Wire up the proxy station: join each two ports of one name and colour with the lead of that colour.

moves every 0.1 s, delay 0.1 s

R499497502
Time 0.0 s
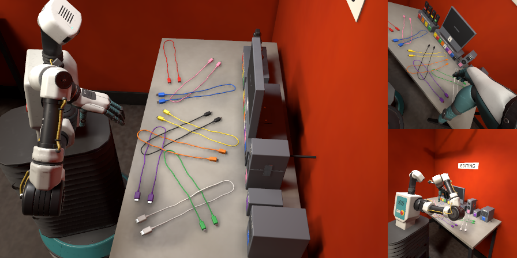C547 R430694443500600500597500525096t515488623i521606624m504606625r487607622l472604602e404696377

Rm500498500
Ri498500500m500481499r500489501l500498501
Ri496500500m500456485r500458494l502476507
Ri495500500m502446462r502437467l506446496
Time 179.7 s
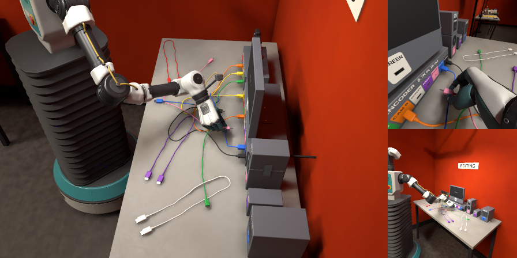C547 R532759493556583501501501400003t517534624i516560625m507545563r490542557l478541551e430704491

R517503487i501493498
R514501495t500509497i501491497r500501499
R508500500t501511497i502490497
R502498501499500500500t500506498i501494498
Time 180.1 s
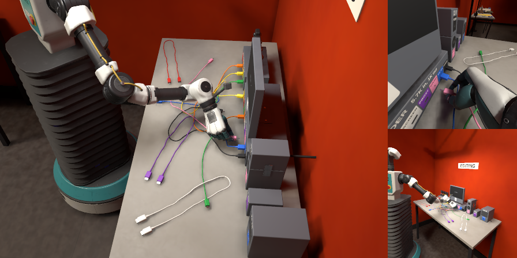C547 R538761485556583498495501400003t517534624i516560625m507545563r490543557l478541551e434707497

hold
hold
hold
hold
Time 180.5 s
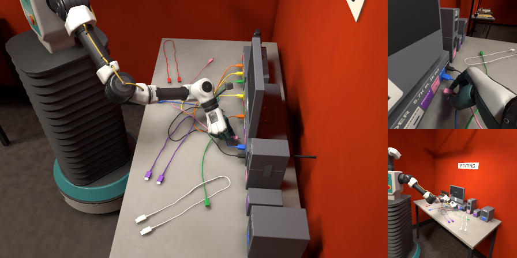C547 R539761485556583498495500400003t517534624i516560625m507545563r490543556l478541551e434707498

hold
R499497502
hold
hold
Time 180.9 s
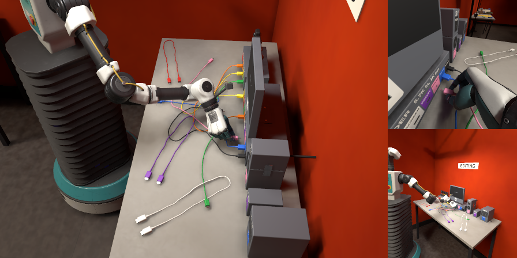C547 R539761485556583498495500400003t517534624i516560625m507545563r490543556l478541551e434707498

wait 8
R501497498500503500500
R503496496500505500500t501507498i501493498
R504497497
R504498499
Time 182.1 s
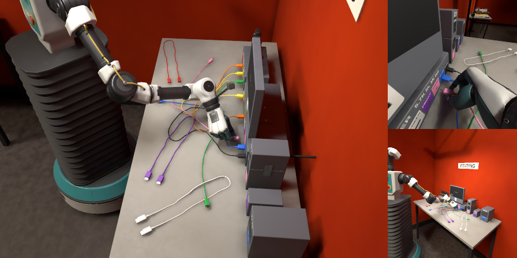C547 R540760484556583495491500400003t517534624i516560625m507545563r490543556l478541551e435708500

hold
hold
hold
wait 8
R499497501
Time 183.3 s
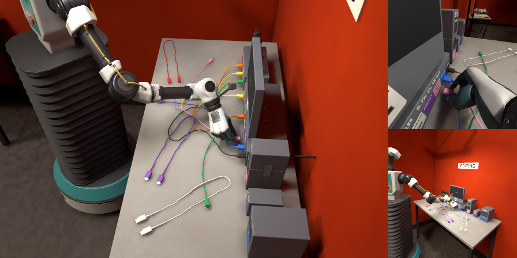C547 R541761484556583495491500400003t517534624i516560625m507545563r490543556l478541551e437709501

R500497502
R501497502
R502498501
R502498500
R502498500
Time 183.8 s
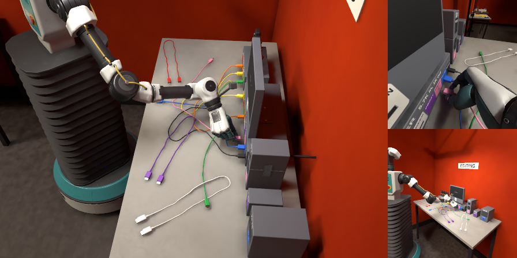C547 R542760484556583495491500400003t517534624i516560625m507545563r490543556l478541551e437709502

R502498500
R502498501
R502498501
R502498500
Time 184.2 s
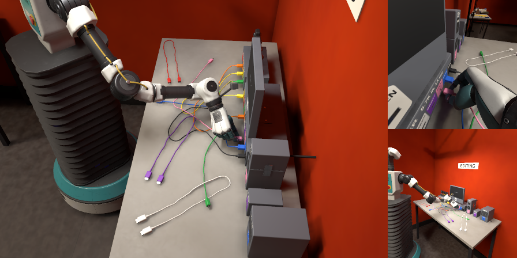C547 R543760484556583495491500400003t517534624i516560625m507545563r490543556l478541551e438709503

hold
R500497501
Rt500508498i502491497m500500499
Ri501492498
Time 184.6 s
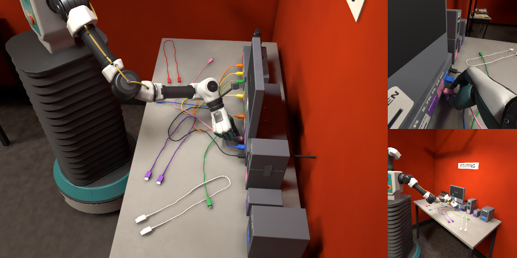C547 R543760484556583495491500400003t517534624i516560625m507545563r490543556l478541551e439709504

hold
R500498501t500511497i502488496
R501499501501501499500t500512496i502487495
R503499501502502498500t501514495i503485494
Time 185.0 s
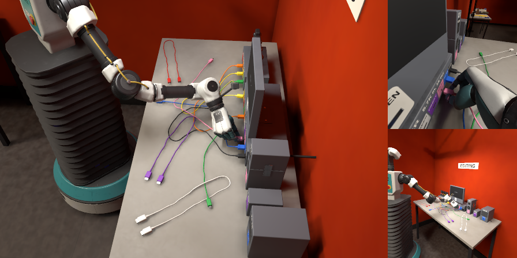C547 R543760484556583495491500400003t516534624i516560625m507545562r490543556l478541551e439709504

R504499502502504498500t501518494i503482493
R505499502502504498500t502521492i504480491
R507499503503504497500t503523491i504477490
R507499504503504497500t504526489i505473487
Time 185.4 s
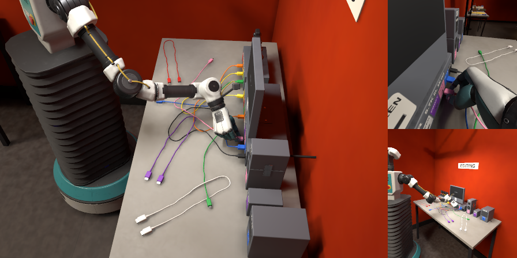C547 R544760484557582495486503401002t515535624i516559625m507545562r490543556l478541551e440710507

R508498505504504497500t505528487i503470485
R507498505503503498500
Rt508527488i505471486
Rt509527488
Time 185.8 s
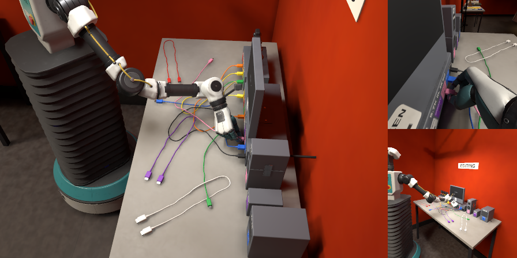C547 R546760484559580494480508402001t512537623i516560625m507545562r490543556l478541551e442710510

hold
hold
Rt511529486i507467483
R506499504501500498500i507467482
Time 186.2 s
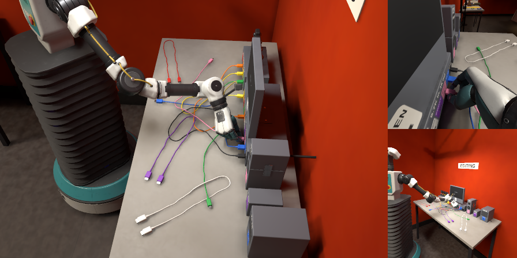C547 R546760484559580494480508402001t512537623i516560625m507545562r490543556l478541551e443710510

R507499504501501498500t511530486i507467483
R509499504502501498500
hold
hold
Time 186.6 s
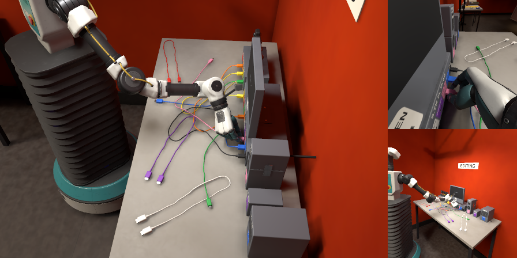C547 R547760484560580494478509403000t512537623i516560625m507545562r490543556l478541551e443711511

Rt512529486
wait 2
R503499502t507515494i503482493
R500499501t499500500i500499500
R500498501t500498500i500502500
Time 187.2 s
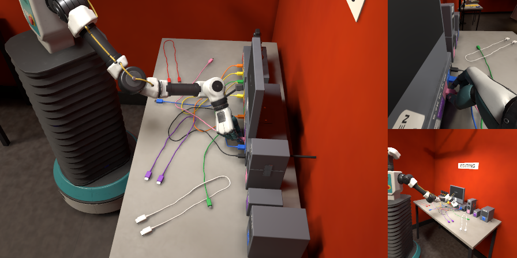C547 R547761484560580494478510403000t512537623i515561625m507545562r490543556l478541551e444710511

R499498501t501496500i500504500
R497498501t502491500i500505499m500500502r500499502l500499502
R494495501t502492501i500505499m500499507r500500504l500499504
R486489501t502494501i500503500m500498508r500498505l500499503
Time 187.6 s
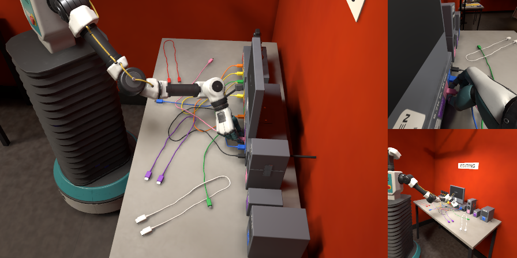C547 R547761484561579495479510403007t513533623i515566625m507545563r490543557l478541552e443710509

R478484502i500500501m499499507r500499503l501499505
R474483507500498502500m499500505r500497504
R477485512499495505500m500500502l501499504
R483488516498491511500m500501502r500499503l500500502
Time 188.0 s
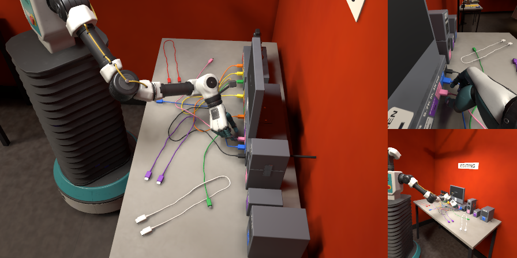C547 R540756485560580495480510403014t515527624i515568626m506543572r490541562l479539557e437706498

R488491518497486516500
R490492521496482520500
R490492523496479521500r500501501
R489491524496478522500
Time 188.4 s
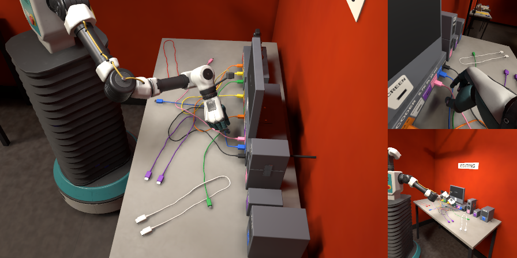C547 R534753492544590501496503400014t515527624i515568626m506544574r490540565l478539559e436699492

R487492524496477522500
R486492523497476521500
R486493522497476521500
R486493520497476521500
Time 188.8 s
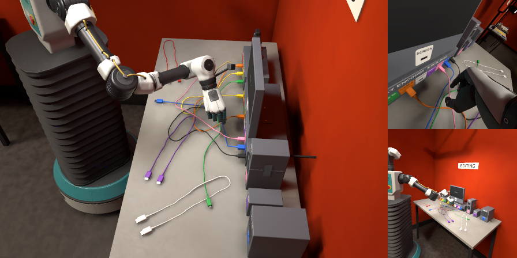C547 R528751502514599506527502404014t515527624i515568626m506544574r490540566l478539559e438697492

R486494519498475520500
R486494516499474519500
R486495514499474519500
R487496513500474519500
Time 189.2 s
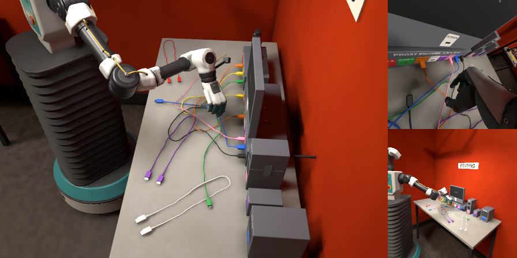C547 R522749509485599502557511419014t515527624i515568626m506544574r490540566l479539559e440695493

R488497512501474518500
R489498510503474517500
R491498509504475516500
R494498505503484510500
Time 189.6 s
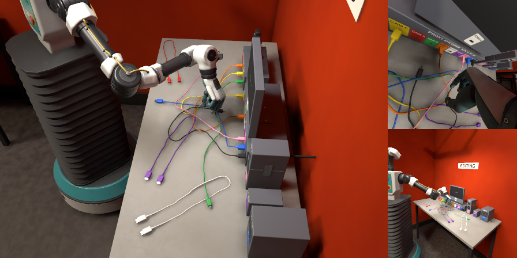C547 R516748513461592493578529444014t515527624i515568626m506544574r490540566l478539559e442695494

R497499502501493504500
hold
hold
hold
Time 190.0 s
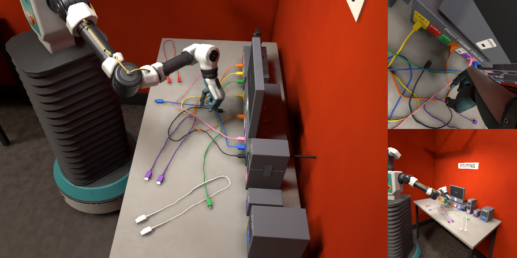C547 R514748514454588489582538457014t515527624i515568626m506544574r490540566l479539559e443695494

R497499503503490506500
R495500505507480512500
R495501505511475515500
R495501505513475514500
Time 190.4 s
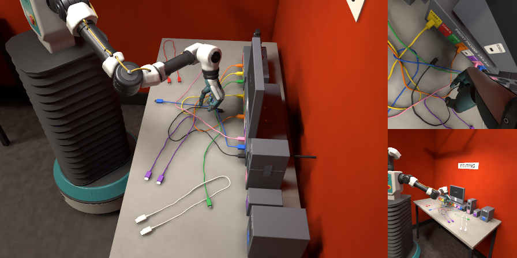C547 R513748515447583486583549475014t515527624i515568626m506544574r490540566l479539559e443695495

R494500504515475514500
R492499504516476513500
R490498503517476513500
R487497502517476512500
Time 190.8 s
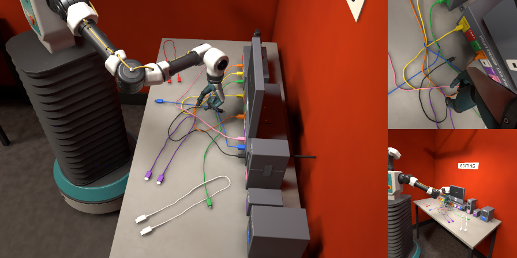C547 R510748517437575483574566515014t515527624i515568626m506544574r490540566l479539559e446693496

R483497500517476511500
R481497498516475510500
R479497496516474509500
R478498495515473508500
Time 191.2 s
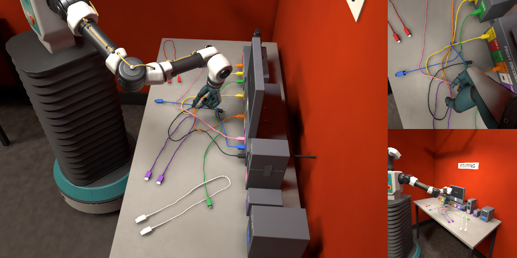C547 R504748516433570477552567553014t515527624i515568626m506544574r490540566l479539559e447690495

R476500493515473508500
R475501491514473507500
R475502489514473506500
R475503489514472506500
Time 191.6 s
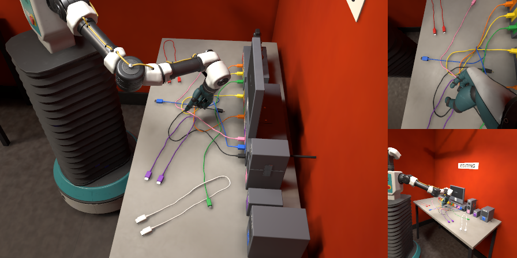C547 R495749513437569466519557580014t515527624i515568626m506544574r490540566l479539559e446688493

R475504488515472506500
R474505488515473506500
R474505487516474506500
R475505487516474506500
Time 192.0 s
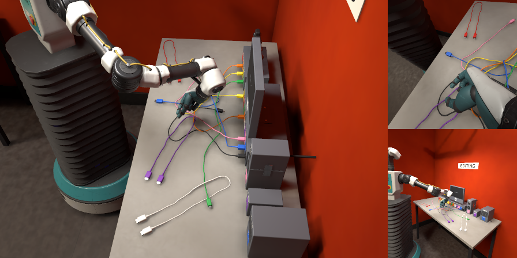C547 R485751507446573458482539590014t515527624i515568626m506544574r490540566l479539559e444686490

R476504488517475506500
R477504489517477506500
R480503491516480506500
R484502493514483505500
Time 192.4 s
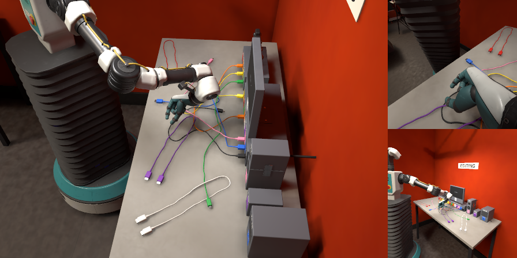C547 R476754502454579459449515585014t515527624i515568626m506544574r490540566l479539559e442684488

R486502494511488504500
R487501495507492502500
R490500497503496501500
hold
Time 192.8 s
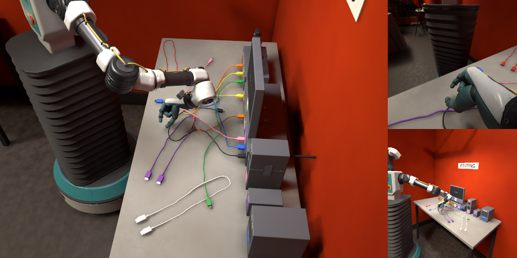C547 R471756500457582463436501577014t515527624i515568626m506544574r490540566l479539559e441683486

hold
R499498501500500500500
hold
B500499500
B498496499
B496492497
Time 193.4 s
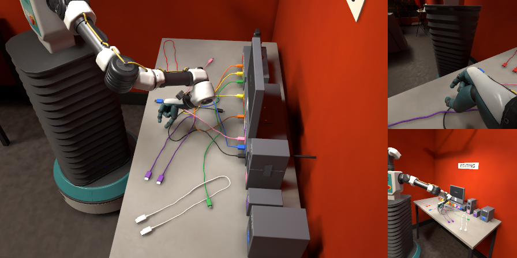C547 R471756500457582463435501576014t515527624i515568626m506544574r490540566l479539559e441682486

B494487495
B493483494
B491479493
B489476492
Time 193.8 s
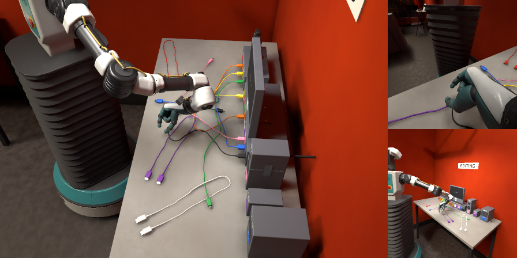C547 R471756491457582464437501577014t515527624i515568626m506544574r490540566l479539559e441682479

B488472491
B487469490
R499498500 B486467489
B484466488
